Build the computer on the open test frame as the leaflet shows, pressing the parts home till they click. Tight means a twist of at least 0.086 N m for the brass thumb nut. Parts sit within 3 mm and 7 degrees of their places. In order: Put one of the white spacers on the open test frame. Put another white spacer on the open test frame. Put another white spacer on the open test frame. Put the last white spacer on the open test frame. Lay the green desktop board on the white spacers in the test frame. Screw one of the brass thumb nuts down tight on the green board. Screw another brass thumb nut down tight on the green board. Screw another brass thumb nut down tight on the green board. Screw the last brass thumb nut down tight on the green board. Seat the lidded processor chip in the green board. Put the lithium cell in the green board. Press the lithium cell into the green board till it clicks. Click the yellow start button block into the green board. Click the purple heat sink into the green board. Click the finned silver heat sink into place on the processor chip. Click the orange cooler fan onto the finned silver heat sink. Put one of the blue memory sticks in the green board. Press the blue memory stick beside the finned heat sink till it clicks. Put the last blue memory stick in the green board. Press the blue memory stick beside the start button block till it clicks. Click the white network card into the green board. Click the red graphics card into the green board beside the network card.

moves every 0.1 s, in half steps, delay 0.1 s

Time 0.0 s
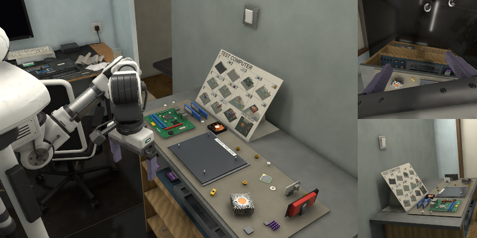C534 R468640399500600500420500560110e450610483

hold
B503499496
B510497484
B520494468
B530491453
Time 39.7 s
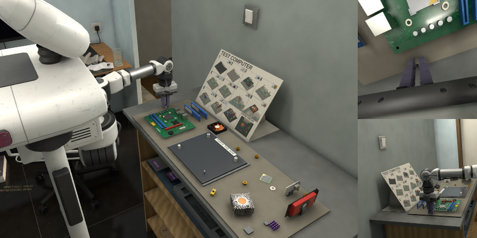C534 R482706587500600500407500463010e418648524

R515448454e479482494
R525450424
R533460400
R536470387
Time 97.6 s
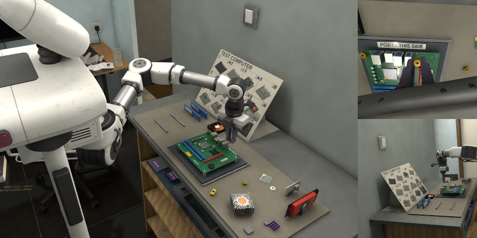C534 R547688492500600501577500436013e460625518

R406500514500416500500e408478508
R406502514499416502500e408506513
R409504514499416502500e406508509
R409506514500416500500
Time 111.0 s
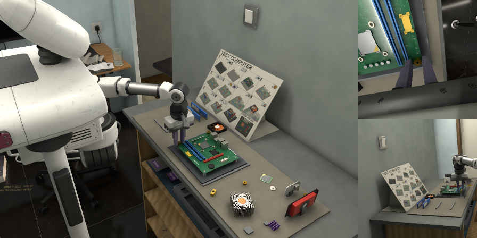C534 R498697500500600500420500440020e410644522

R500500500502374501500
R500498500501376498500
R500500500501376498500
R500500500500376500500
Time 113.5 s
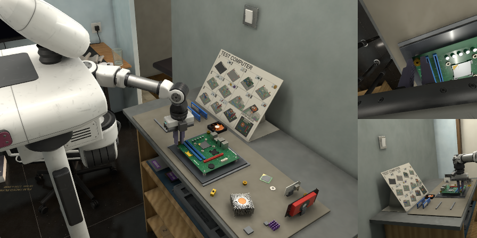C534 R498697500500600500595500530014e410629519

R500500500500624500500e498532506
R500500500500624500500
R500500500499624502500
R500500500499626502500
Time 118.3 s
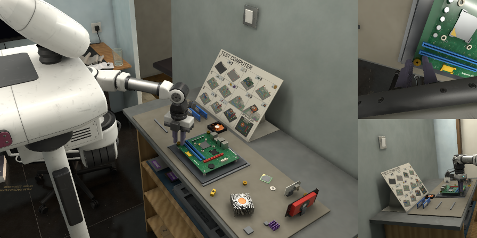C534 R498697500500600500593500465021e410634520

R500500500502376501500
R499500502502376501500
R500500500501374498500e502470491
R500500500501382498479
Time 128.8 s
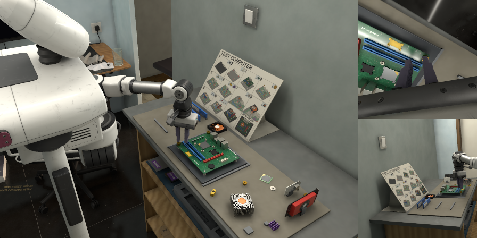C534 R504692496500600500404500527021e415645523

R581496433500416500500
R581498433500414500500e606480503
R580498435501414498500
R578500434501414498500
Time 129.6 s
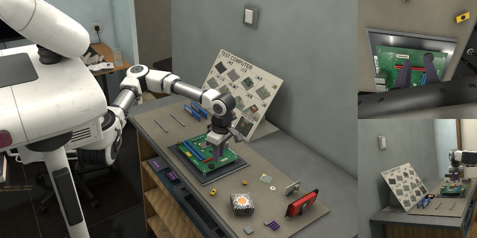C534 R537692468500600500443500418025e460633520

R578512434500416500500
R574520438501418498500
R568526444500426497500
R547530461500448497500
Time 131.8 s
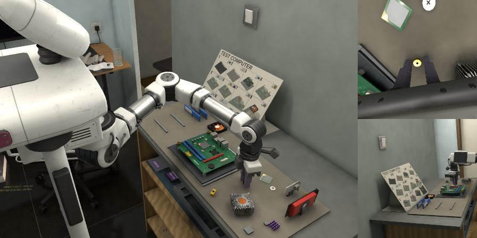C534 R558705450500600500518500402025e488635507

hold
hold
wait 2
R497480500500496500500
R493458502500488500500
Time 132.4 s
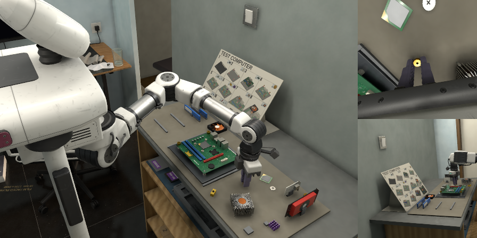C534 R558705450500600500518500402014e488635507

R475442506500466500500
R456442512500442500500
R444454515500424500500
R438472516500416500500e447466520
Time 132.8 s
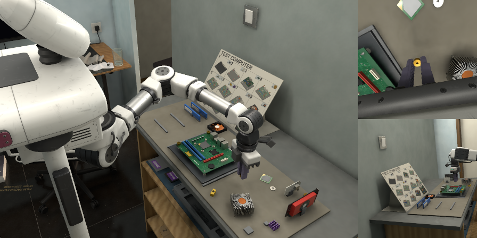C534 R553695451500600500540500409014e483628509

R438486516500414500500
R438496516500414500500
R438500516499414502500e446496522
R438502516499414502500e446510524
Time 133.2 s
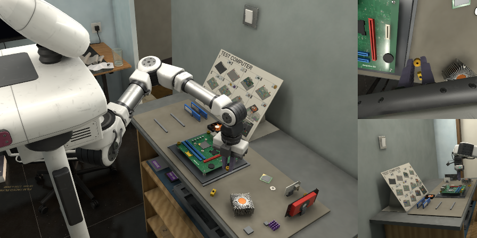C534 R540691455501600500586500448014e471621513

R437506517500414500500e441500521
R438508516502416501500
R452514511500432500500
R468518509500452500500
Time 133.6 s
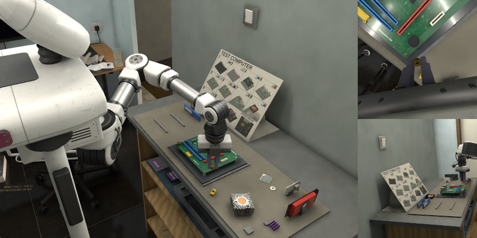C534 R527692458500600500600500507014e459620517

R484514505500476500500
hold
hold
R500500500499500502500
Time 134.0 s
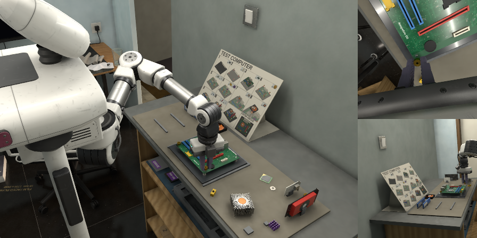C534 R522695459500600500596499529014e455619518

hold
R500500500500500500500
hold
R499502502
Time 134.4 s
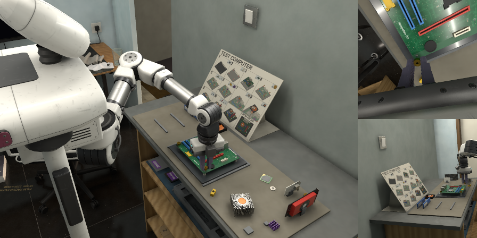C534 R522695459500600500596500529014e455619518

R498504506
R497506508
R498506506
R499508504
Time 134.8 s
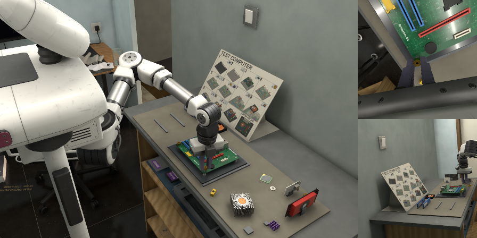C534 R522695460500600500596500529014e454619518

R499508502
R499508502
R500508500
R500506500
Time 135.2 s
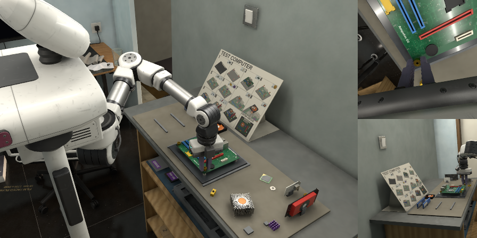C534 R522697461500600500596500529014e454620518

R500500500
hold
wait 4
R500500500500546500500
R500500500500594500500
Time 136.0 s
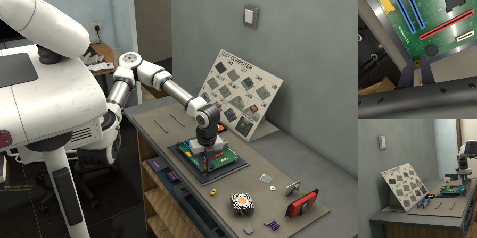C534 R522697461500600500596500529014e454620518

R500500500500618500500
R500500500500618500500
R500500500500618500500
R500500500500618500500e505536506
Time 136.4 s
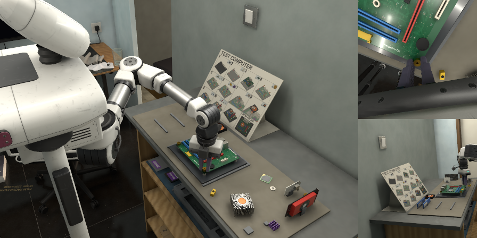C534 R522697461500600500590500456014e454625520

R500500500502618501500
R500500500502618501500
R500500500500620503500
R500500500500620503500
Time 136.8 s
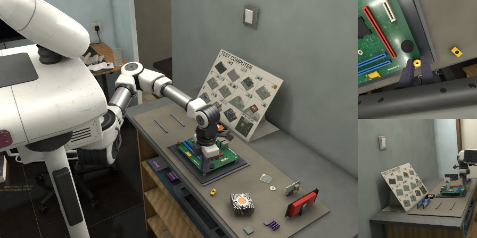C534 R522697461500600500527500404014e454632521

R500500500500618503500
R500500500500618500500
R500500500499618502500e502528504
R500500500499618502500
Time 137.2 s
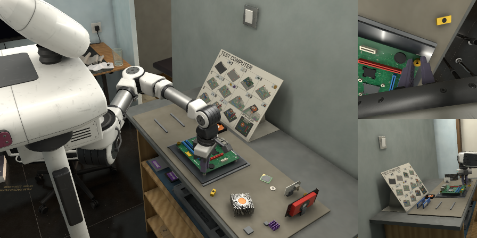C534 R522697461500600501445500417014e455636522

R500500500499618502500
R500500500499620502500
R500500500499620502500
R500500500499618502500
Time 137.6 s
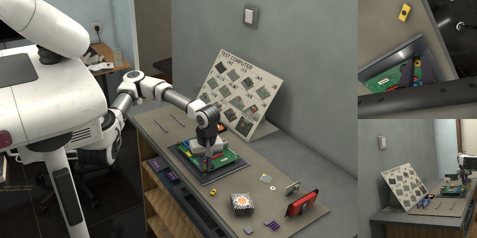C534 R522697461500600501401500487014e455641523

R500500500499618502500
R500500500500618503500
R500500500500618503500
R500500500500620503500e508520499
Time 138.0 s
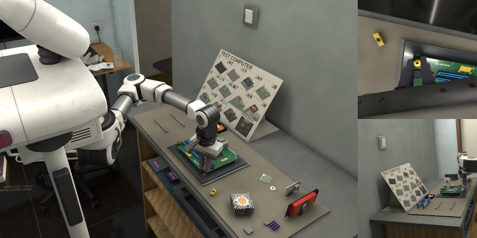C534 R522697461500600500425500566014e456644523

R500500500499620502500
R500500500499618502500
R500500500500618500500
R501500498500612500510
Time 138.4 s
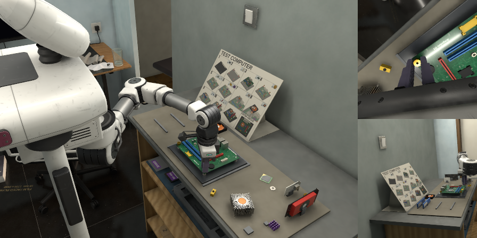C534 R522697461499600500500500600014e456648523

R501500498500572500506
R500500500500528500500
hold
hold
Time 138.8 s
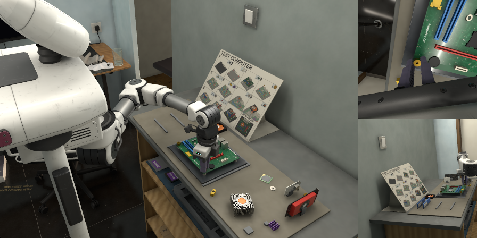C534 R522697461500600501551500586017e457649523

hold
R500500500500492500500
R500500500500450500500
R500500500500404500500
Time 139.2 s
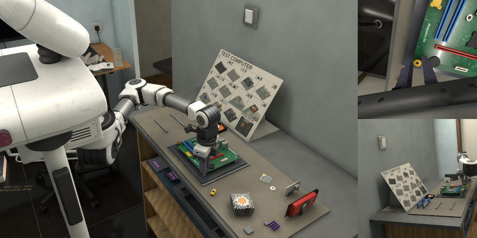C534 R522697461500600501550500587020e457649523

R500500500501380498500e496490502
R500500500501376498500
R500498500501376498500
R500498500498376499500
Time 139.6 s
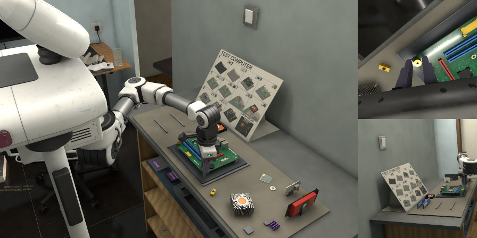C534 R522697461500600501475499597020e456647523

R500500500498374499500
R500502500500374500500e497486500
R500500500501376498500
R501500498501376498500
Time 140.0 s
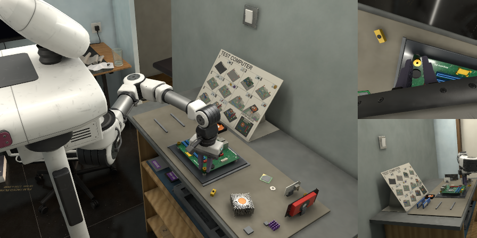C534 R522697461500600500409500541020e456643523

R500500500500374500500
R500500500500374500500e497486500
R500500500501376498500
R500500500501376498500
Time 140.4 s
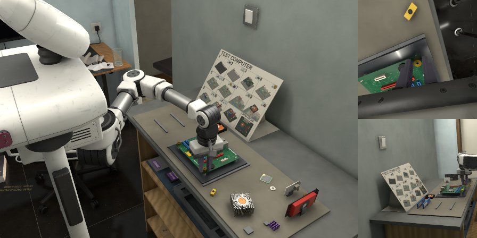C534 R522697461500600500411500454020e455639522

R500500500498376499500
R500500500498374499500
R500500500501374498500
R500500500501376498500e498476496
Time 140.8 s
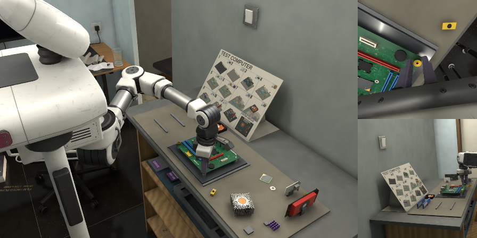C534 R522697461500600500480500402020e455634522

R500500500500376500500
R500500500500374500500
R500498500501374498500
R500498500501376498500
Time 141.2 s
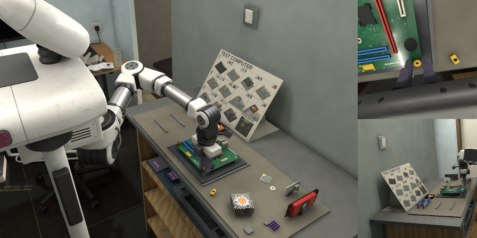C534 R522697461500600500565500424020e455629521

R500500500500376500500e498474493
R500500500500376500500
R500500500501374498500
R500500500501382498479
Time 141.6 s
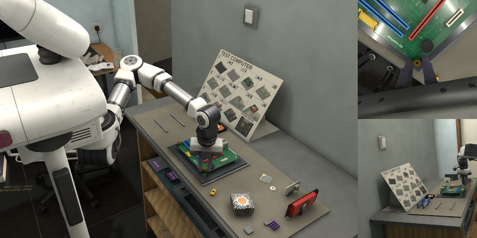C534 R522697461500600500600500503020e454622519

R500500500500426500500
R500500500498472499500
hold
R500500500500500500500
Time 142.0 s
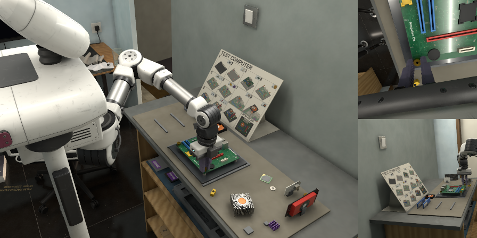C534 R522697461500600500583500555014e454617517

hold
hold
R500500500500550500500e501520508
R500500500500600500500
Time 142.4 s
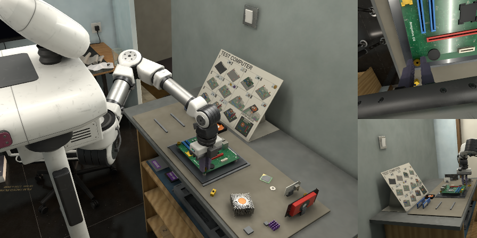C534 R522697461500600500585500553014e454617517

R500500500499622502500
R500500500499624502500
R502500501500626500500e504536508
R502500501500626500500
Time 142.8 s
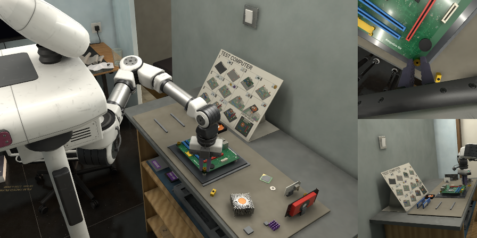C534 R521697461500600500595500469014e454624519

R502500501500624500500
R502500501500624500500
R502500501500624500500e504532505
R502500501500626500500
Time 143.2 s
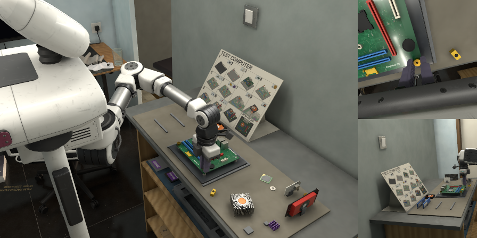C534 R521697461500600500535500406013e454630521

R503500500500626500500
R503500500500624500500
R501500498500624500500
R501500498499626502500
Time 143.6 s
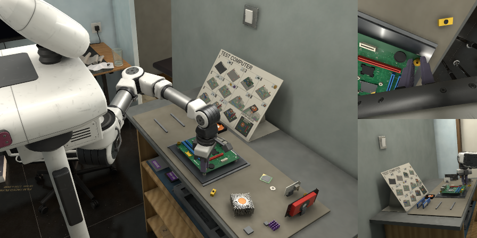C534 R521697461500600500449500414013e455636522

R501500498499626502500e507526500
R501500498499624502500
R501500498499624502500
R501500498499626502500
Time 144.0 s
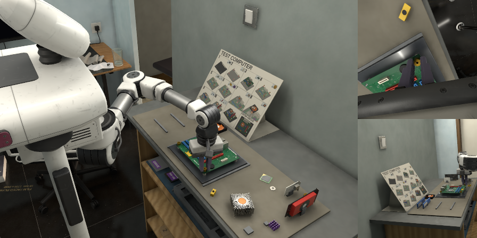C534 R522697461500600500401500486013e455641523

R501500498499626502500
R501500498500626500500
R501500498500624500500e506524499
R501500498499624502500
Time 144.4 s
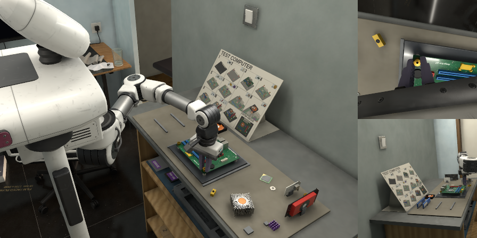C534 R522697461500600500428500569013e456644523

R500500500499626502500
R500500500500626500500
R500500500500624500500
R500500500500616500510
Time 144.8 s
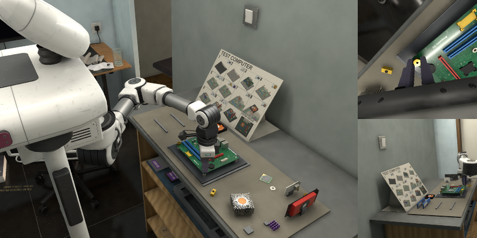C534 R522697461500600500509500600013e456648523

R500500500500576500507
hold
hold
R500500500500492500500
